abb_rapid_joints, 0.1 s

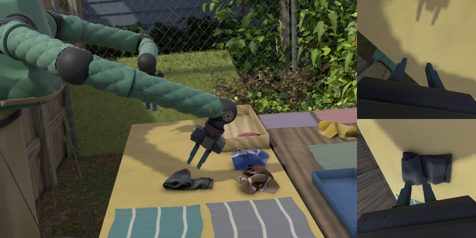R joints 81 52 -106 73 102 -96 -70, 763 -519 85, -53 0 -85, 85 -1 -53, 26. L joints 69 39 -89 125 69 -89 125, 561 60 144, 0 0 -100, 63 -77 0, 45. Torso joints 788. Base. Camera 820 -2072 679, -6 96 -27, 100 4 -8
T_ROB_R: MoveAbsJ [80.9,52.2,-105.9,73.0,102.3,-95.8,-69.9], vmax, fine, tool0;
T_ROB_R: g_MoveTo 26.1;
T_ROB_L: MoveAbsJ [69.0,39.4,-89.5,125.4,68.8,-88.9,125.5], vmax, fine, tool0;
T_ROB_L: g_MoveTo 45.3;
Set_torso [788.3];
Set_base [0.0,0.0,0.0];

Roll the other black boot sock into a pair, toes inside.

T_ROB_R: MoveAbsJ [82.6,56.3,-105.6,79.9,98.7,-88.7,-67.1], vmax, fine, tool0;
T_ROB_L: MoveAbsJ [69.0,39.4,-89.4,125.4,69.0,-89.0,125.5], vmax, fine, tool0;
Set_torso [786.7];
